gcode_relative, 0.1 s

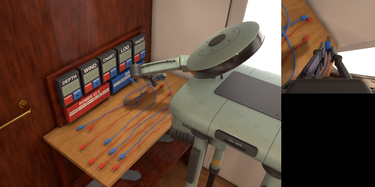R 612 -390 941, -14 -85 -51, -59 -34 73, 14. Base. Camera -122 740 1832, 50 -62 -61, -78 -62 0

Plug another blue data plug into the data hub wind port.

G91 G1 X10.4 Y11.9 Z-7.7 A-3.6 B4.1 C3.7 S0.0
